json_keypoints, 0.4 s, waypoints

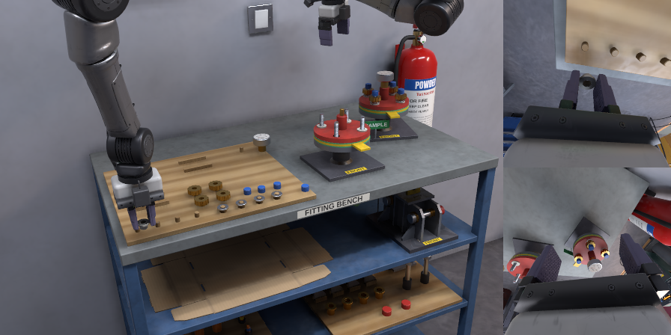R 417 -242 291, 10 -13 -99, 43 -89 16, 94. L 30 506 63, 5 0 -100, -7 -100 0, 25. Base. Camera -942 685 609, 83 -37 -42, -44 -90 -6
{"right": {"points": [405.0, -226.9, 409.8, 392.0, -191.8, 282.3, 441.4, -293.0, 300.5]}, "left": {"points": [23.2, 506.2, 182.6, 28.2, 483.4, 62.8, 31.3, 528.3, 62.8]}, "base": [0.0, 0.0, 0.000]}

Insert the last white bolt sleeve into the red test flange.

{"right": {"points": [405.1, -227.1, 410.0, 392.2, -192.1, 282.5, 441.5, -293.2, 300.7]}, "left": {"points": [45.4, 350.9, 236.7, 49.7, 330.7, 116.8, 52.4, 369.6, 116.7]}, "base": [0.0, -0.1, 0.000]}
